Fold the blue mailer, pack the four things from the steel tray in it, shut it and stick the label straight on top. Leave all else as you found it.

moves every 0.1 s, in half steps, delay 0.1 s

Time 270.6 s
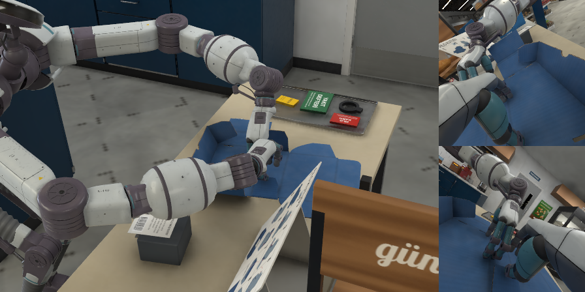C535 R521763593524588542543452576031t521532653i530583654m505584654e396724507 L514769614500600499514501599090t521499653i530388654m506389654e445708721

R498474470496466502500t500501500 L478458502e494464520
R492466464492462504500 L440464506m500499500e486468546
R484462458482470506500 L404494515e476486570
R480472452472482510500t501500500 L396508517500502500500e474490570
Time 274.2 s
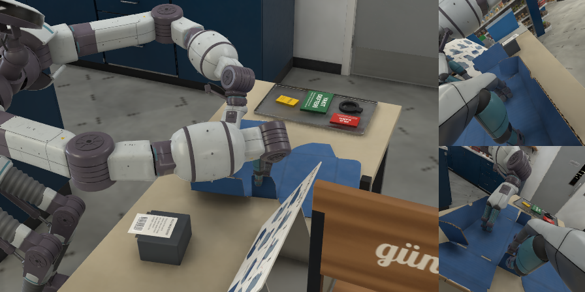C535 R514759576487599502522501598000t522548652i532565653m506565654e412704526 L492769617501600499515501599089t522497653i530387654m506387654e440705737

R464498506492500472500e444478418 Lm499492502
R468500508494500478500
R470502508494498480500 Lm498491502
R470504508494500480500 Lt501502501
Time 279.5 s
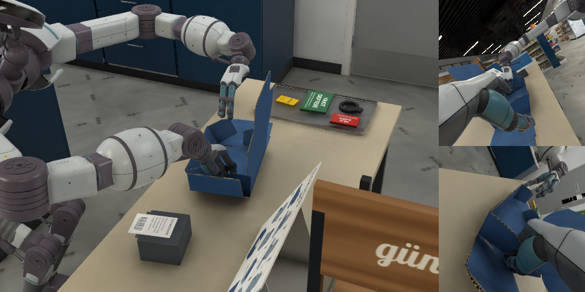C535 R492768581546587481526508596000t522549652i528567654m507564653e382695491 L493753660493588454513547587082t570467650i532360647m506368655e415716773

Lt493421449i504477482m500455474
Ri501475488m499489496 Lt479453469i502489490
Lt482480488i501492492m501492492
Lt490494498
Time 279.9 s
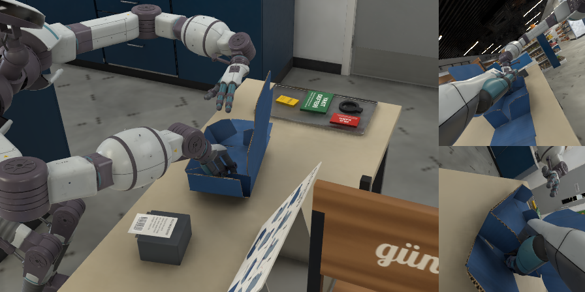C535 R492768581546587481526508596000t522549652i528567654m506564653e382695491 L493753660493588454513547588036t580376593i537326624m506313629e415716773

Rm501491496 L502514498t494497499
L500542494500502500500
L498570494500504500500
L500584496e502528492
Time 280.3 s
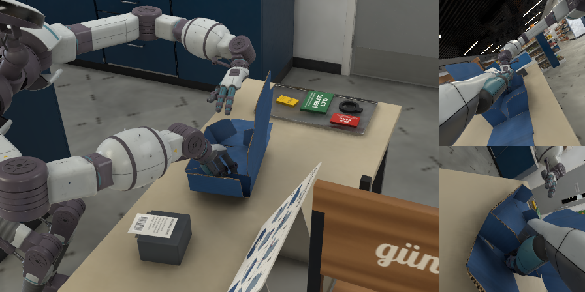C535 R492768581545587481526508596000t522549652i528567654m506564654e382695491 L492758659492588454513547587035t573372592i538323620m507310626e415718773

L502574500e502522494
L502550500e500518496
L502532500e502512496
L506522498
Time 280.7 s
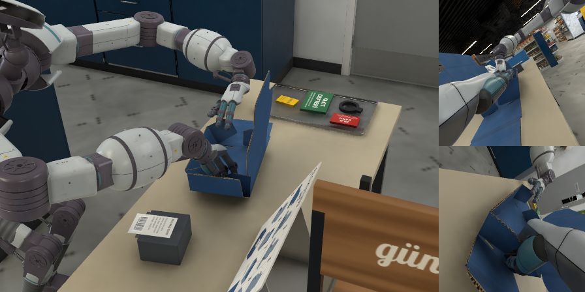C535 R492768581545587481526508596000t522549652i528567654m506564654e382695491 L492771659492588454514547587035t573372592i538323620m507310626e415723771

L512518496
L522512494
L532510492i500499498
L536512492i500499498
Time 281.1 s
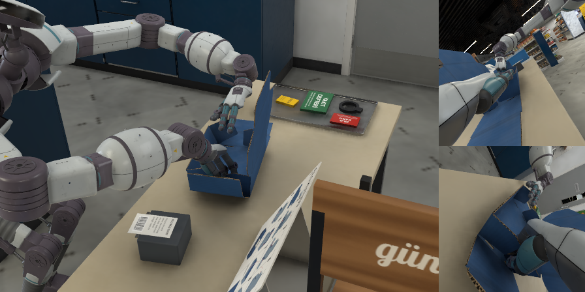C535 R492768581545587481526508596000t522549652i528567654m506564654e382695491 L495773658492588454514547587035t573372592i538322619m507310626e417725769

L534514490i500500499
L534514490i500501501e520522470
L530516492e518524472
L522518496i500501502
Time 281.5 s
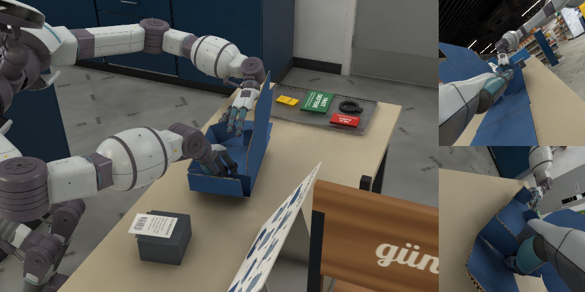C535 R492768581545587481526508596000t522549652i528567654m506564654e382695491 L502776656492588454514547587035t573372591i538322618m507310626e421728763

L516518496500500500500
Ri500474487m501491497 L508518494498500500500
L504522490496500500500m499499498
L502524488494500500500m498499499
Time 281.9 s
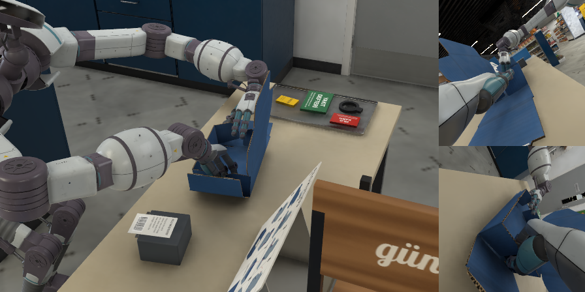C535 R492768581545587481526508596000t522549652i530567654m506564654e382695491 L505778655492587452514549586036t573372591i537322619m508309625e423731760

Rt504535483i498476488m500491496 L502528486494500500500m497501500e498530490
L498530486496500500500i502502502m497502502e494534492
L496530488m496505505e496528494
Li504504504m495504504
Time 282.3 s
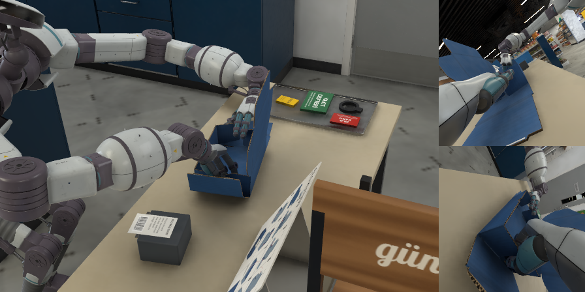C535 R492768581546587481526507596000t522549652i530567654m505564654e382695491 L505780653490584446514555583037t573372591i534321617m509308622e423736758

L498522494i505504505
L498520494506498498500i506504505m494503504
Lt500500501i507504505m493504505
Li507505506m493505506
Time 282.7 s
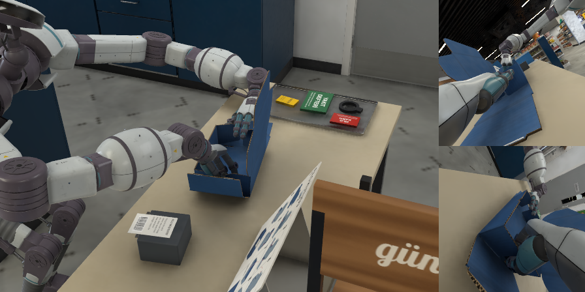C535 R492768581545587481526507596000t522549652i530567654m505564654e382696491 L505780653490583445513556582037t573372591i534321617m509308622e422738757

Li507505506m492504505
Rt503530487i499479490m501493497 L498522496i507505506m493504506
Rt501513496i500491497m501497499 Li507505506m493505506
Rt501500500i501500500m500499500 Li507506507m493507508
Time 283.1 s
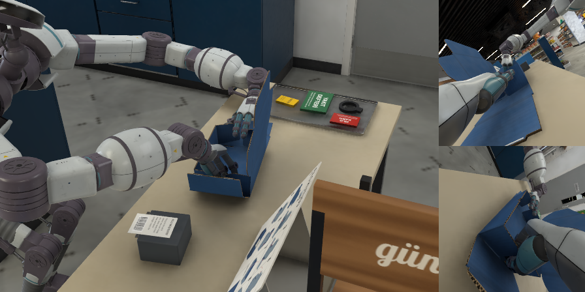C535 R492768581545587481526508596000t521549652i528567654m505564655e382696491 L505780653490583445513556582038t574373592i537322618m508307622e422738757

Rt501499500i502501500m500501500 Lt498499499m492507508
R502510498 Lm492506506
Rt501500500i500501500m500501500
Rt501499500i500502500m500502500 Lt498499500
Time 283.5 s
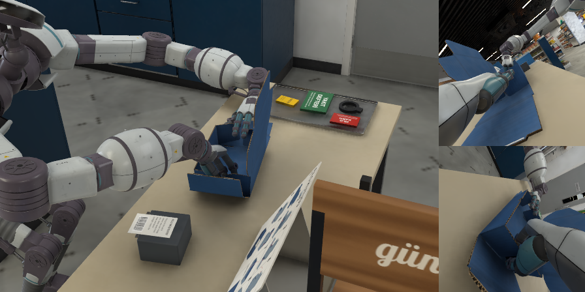C535 R492769581545588481526508596001t522546653i530568654m505566655e382696491 L505780653490582444513557581036t573372592i538323620m506310625e422738757

R502506498500500502500t500495499i500507500m500508499 Li505505505m493506506
Rt500490499i500510500m500514499 Lt497499500m494506507
Rt500485500i500512501m501514500
R504502500t500481500i500515500m501512500 Li504503503m495507508
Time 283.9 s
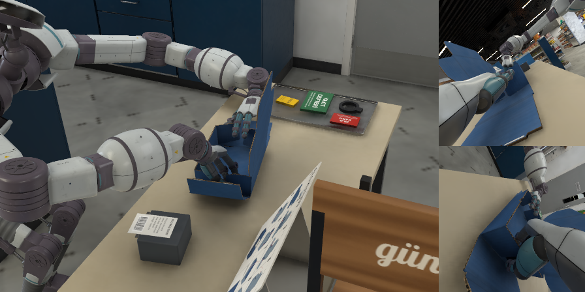C535 R492769581544588481525508596015t522541652i530576654m505576654e382696492 L505780653490582444513557581035t573372592i538324621m505309624e422738757

Rt500479500i500517500m501510500
Rt500479499i500519499m500510500 Li504502503m495508509
Rt501480499i500515500m500511500 Lt497499500
Rt501485499i500512500 Li504503503m496508509
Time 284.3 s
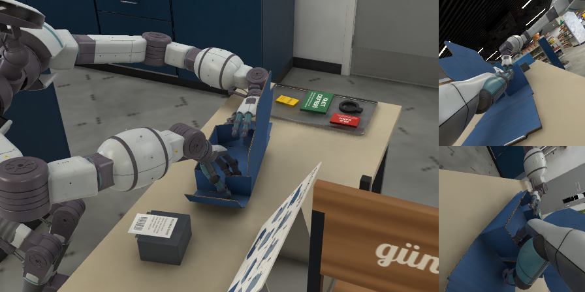C535 R492769581544588481526508596055t521518652i530595654m506590654e382696492 L505779653490582444513557581036t572372592i538323619m505309624e422739757

Rt501489500i500505500
Rt500504502i500497501 Lt497498500m496508509
Rt500511502 Li504502503
Ri501495501 Lt498499500
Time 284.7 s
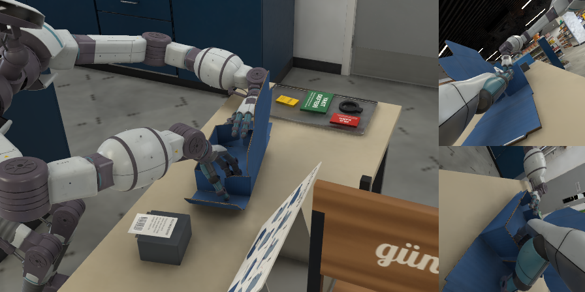C535 R492769581544588481526508596069t521509652i529601654m506596654e382696492 L505780653490582444514557581034t572372592i538324620m506310625e422739757

Rt500501500i501498500 Lt499500500i503503504
Rt501512499i500488498m500495499 Li503502503
Rt502525496i500480496m500491498 Lt499500500i503503503
Rt502529495i500479496m500491498 Lt499499500i504504504m495507507
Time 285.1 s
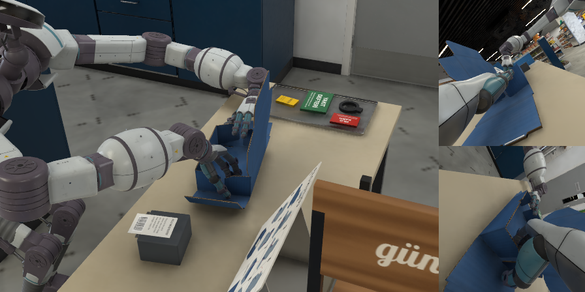C535 R492769581544588481526508596051t522521653i529592654m506593654e382696492 L505779653490582444514557581036t572372592i538320617m506310626e422739757

Rt499494501i500508501m500505501 Li503504504
Rt499483503i500516503m500508502 Lm496507507
Rt499480503 Li501500500
Rt500491501i500507501 Lt498500500i500499498m497505506
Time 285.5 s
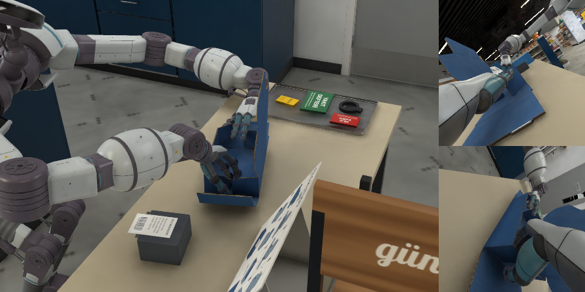C535 R492769581544588481526508596049t521524653i529593654m506595654e382696492 L505780652491583445514556582032t574372591i540327625m505312627e422738758

R502504498t500495501i501504501 Li500499497m497505505
Lt498500501i500498497
Lt497499501i500498496m498506506
R504502500500500502500t501500500 Lt500500501i500497495m498504505
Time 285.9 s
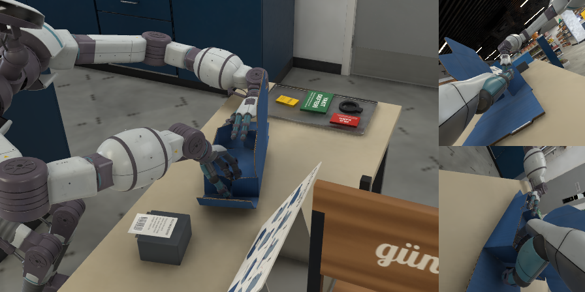C535 R492769581544588481526508596058t521518654i530596655m506595654e382696491 L504780652491583445514556582032t574372591i538327625m505312627e422738758

R506474498500502512500 Lt497499501i500496493m498505505
R506434498500504526500t501501499e518458520 Lt496499501i501495492m498505505
R504402498504504530500t500502499i500499499e520446524 Lt497500501i501495491
R502394496506504528500 Lt498500501i501494490m498506507
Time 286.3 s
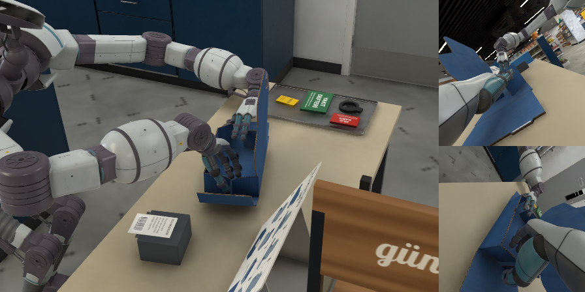C535 R492760580534592481526510596058t522519653i530598655m506595654e383693493 L505781652491583445514555582034t574372591i537324621m506311626e422738758

R498396490512500520500i499498500 Lt496499501i501495490
R494396486516496510500e486480490 Li501495491m498507508
R486408468522494504500i500499500 Li501499496m498507509
R476424450526494502500 Lm498508509
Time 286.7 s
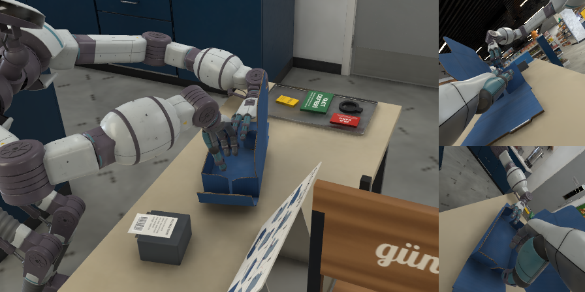C535 R490739579524597489524505597055t522520653i530596655m506596654e383686494 L505781652492583445515555582038t571372592i538317609m506309623e422738758

R468456424528494500500 Lt499500500i500502502m498509510
R463478406528494500500e422540442 Lt501500500i500502503m498509510
R463506394528494500500e422546446 Lt502500499i499502505m498509510
R469520394526496498500e424550452 Li499502505
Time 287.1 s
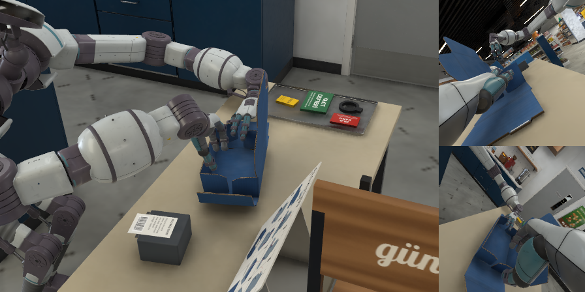C535 R483730565524597509520486597055t522520653i530595654m506596654e371691485 L505781652492583445515555582037t571372592i539319611m506309624e422738758

R473538394522496498500e432558460 Li499502505m499509510
R477540398520496496500e440552468
R484556416522494496500e454552478 Li501502504
R490576440526494496500e464560486 Lt501501500i501502504
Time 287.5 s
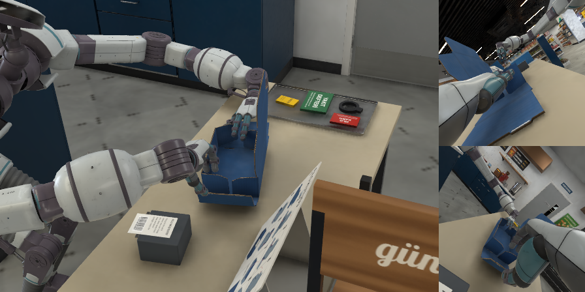C535 R477736545527593525516470594055t522520653i530595654m506596654e357702476 L505781652492583445514556582036t573372591i537320615m507310625e422739758

R500598472528494494500e486566496
R506604494528494494500e494566502 Lt499500500i501503504
R508578508518496496500 Li501505506m497507508
R506538504 Li501505506
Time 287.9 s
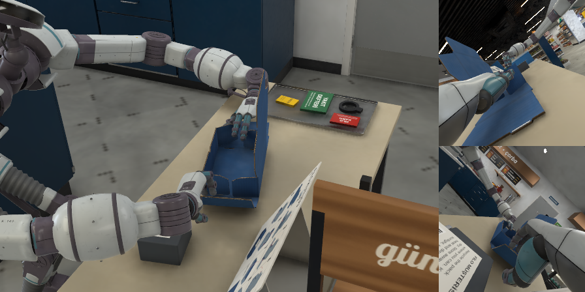C535 R476754541529585543511452587055t522520653i530596654m506596654e353714475 L505780652491583445514556582036t573372591i537321617m508311626e422738758

R502506502502500500500
R500502500 Li502503504m496508509
Lm496507508
Li502502502m496507508
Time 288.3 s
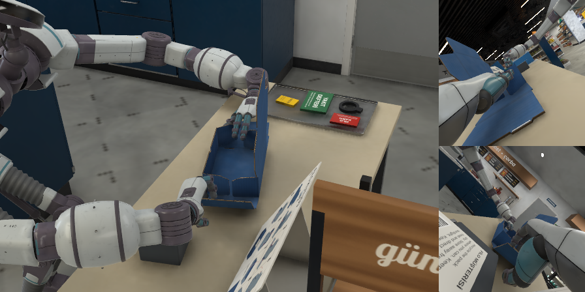C535 R476756541529585545510451586055t522520653i530596654m506596654e353717475 L505780653491583445514556582034t572372591i537324621m507310626e422738758

Lm495508508
R512500506500498500500 Li502501501
R534498522500492500500e544522522 Li502500500m495508508
R556496536500488500500e574542540
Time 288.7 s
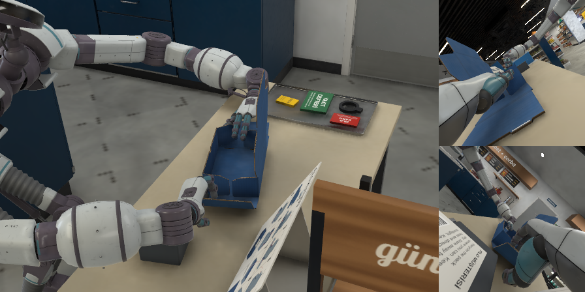C535 R477756542529585545509451587055t522520653i530596654m506596654e353717475 L505780653491583445514556582034t572372591i537324621m506312627e422738758

R566498546500486502500e586538550 Lm496505506
R560494550498488500500 Li502500501m497506506
R540486566
R522482578498498500500e534494520 Li502501501
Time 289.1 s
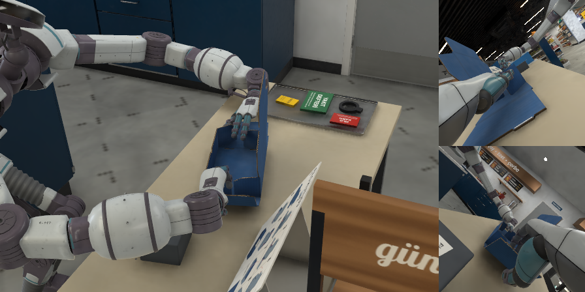C535 R489754551525585547502451587055t522520653i530596654m506596654e369723484 L505781652491583445514556582035t572372591i538322619m506310626e422738758

R515482588e526492516 Li501504504
R515486588e526490516 Li500505505m496506507
R515496588494502500500 Lt499500501i501499498
R512508582486504502500 Li501496494
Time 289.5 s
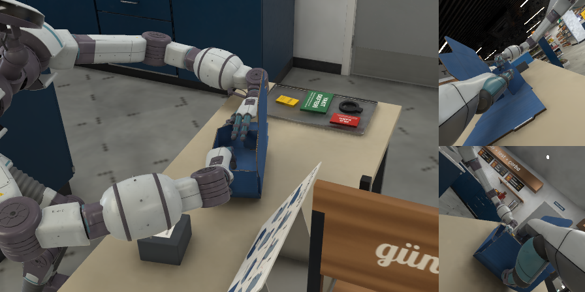C535 R492750569524585546502452588055t521520653i530596654m506596654e375722488 L504781652491583445515556582032t573372591i538328626m506311626e422738758

R510522578478504502500 Li501495493m497506507
R508526562478504502500t500501501e526470516 Li501495493m497506507
R506520534 Li501496493
Rt501507500 Lt497499501i500496492
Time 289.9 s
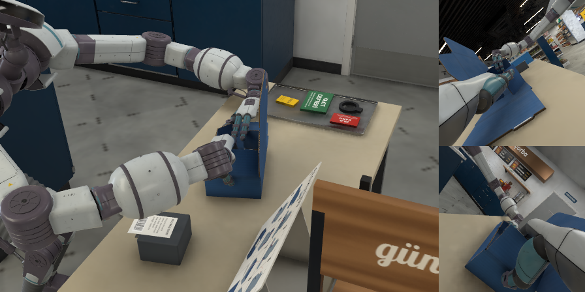C535 R493753582524591533505465594062t520514653i530597654m506596654e381717492 L504781652491583445515556582034t574372591i538326623m506309625e422738758

R504514500502500500500t502510500
Rt502511500 Li500498494m498507508
Rt502512500i500497501 Lt498500500i500500496
Rt502513500 Lt499500500i500500498
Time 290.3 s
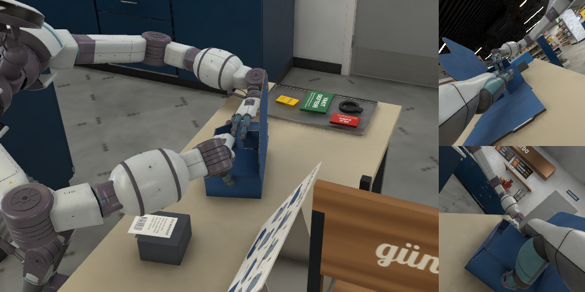C535 R493753582524592532506466594063t520514653i530598654m506596654e382716492 L504781652492583445515555582036t573372592i538322616m505309624e422738758

Rt503515499i500496500 Lt498499500
Rt503516499i500495500 Lt499499500i500499501m499508508
R502520504490502502500t503517499 Lt500500499
R502528508476504504500t503518499i500495500 Lt501500500i500500502m499509509
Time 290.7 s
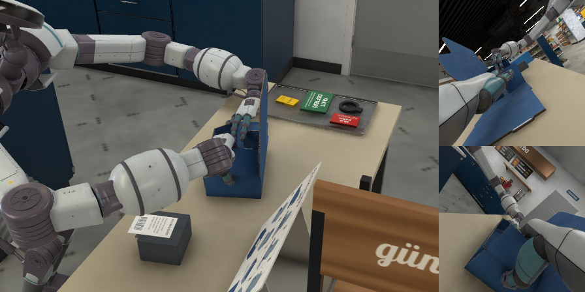C535 R493753582524592531506467594062t520514654i530597655m506596654e382715492 L504781652492583445515555582036t572372592i538321614m506310625e422738758

R502534510466506504500t504518498 Li500501503
R504536506464506502500t505519498e520450514 Lm498508509
R502538504470506496500t506519498i499494500 L502516500506500502500i500502503
R500540500480504492500t506519498
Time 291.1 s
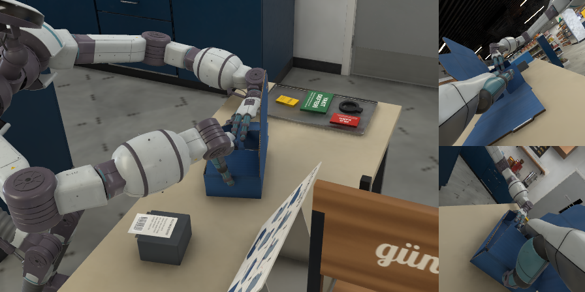C535 R493756582524597506511491599059t519517653i530597655m506596654e386706494 L504781652492583445514555582035t573372592i538321616m506312627e422738758

R500546496490502488500t506519498 Li500502503m499506507
R500546494498500486500t507521498i500494500 Li500502503
R498544496502498486500i501494500 Li500504506m499506507
R496540498502496486500t505522498 Li501502504
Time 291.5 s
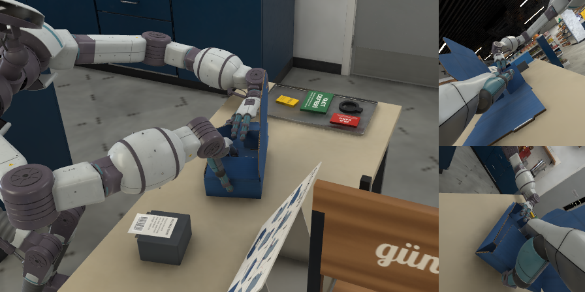C535 R493761581532595497514499599059t522517653i529596655m506596654e384703493 L504781652491583445515555582035t573372592i537323619m506310626e422738758

R496538498504496484500t504522498
R494538496504496484500t504523498e474524480 Li501500501
R494530498504494486500e476518482 Li501500500
Rt503521498i501492499
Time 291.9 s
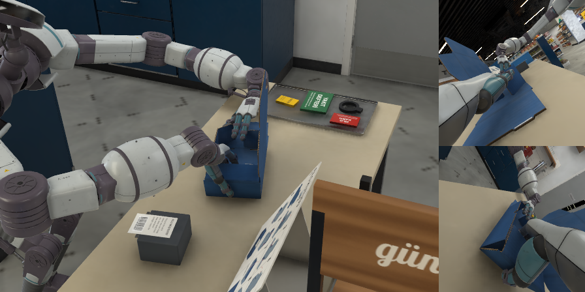C535 R493766580540592497513497599055t523521653i530598655m506596654e381706490 L505781653491583445515556582035t573372592i537323621m507310626e422738758

Rt503517498i501492499 Li501500500
Li501500500m497507507
Rt502515498
R498512500 Li501500499
R494516498502498498500t502514498
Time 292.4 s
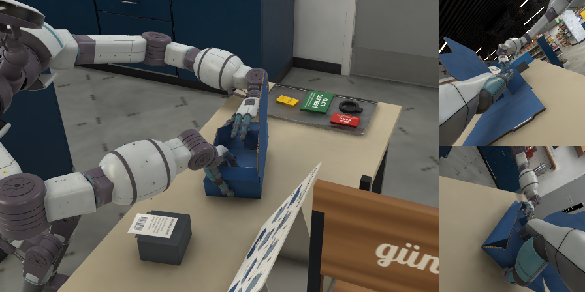C535 R493766580542591498512496599051t523524653i530594654m506596654e379706489 L504781652491583445515556582035t573372592i538323620m507312627e422738758

R492518494502498496500t502513499i500495501 Li501501500
R492518494 Li501499498m497506506
R494516492t502512499 Li501498497
R496518492t502511499 Lt498499500i501498496
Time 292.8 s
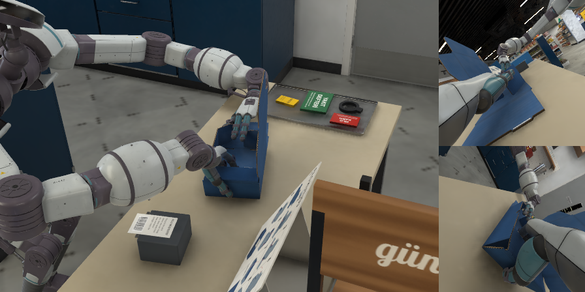C535 R492766580543590498513496599053t522524653i530598655m506596654e378706488 L504781653491583446515555582033t573372592i537325623m506312627e422738758

R498518492t502510499 Li501498495m497504505
Ri501491500 L502516498i501497494
R498518490t502509499i501490500 Li501497493
Rt502508499 Lt499500500i500498496m497506507
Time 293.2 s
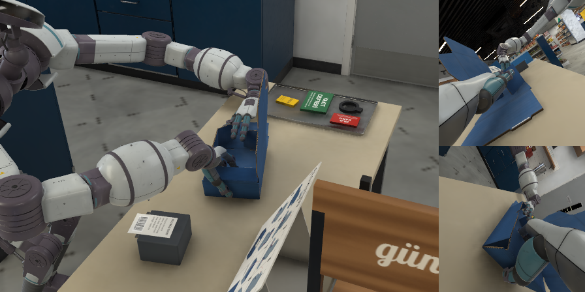C535 R492766579543590498513496599053t522524653i530598655m506596654e378706488 L504781653491583446515555582035t573372592i538323619m506310625e422738758

Lt501501500i500500501
Rt501507499i501489499 Lt501500500i499500502m498507508
Li500498499
Rt501506500i501489500 Lt499500500i500500501m498508509
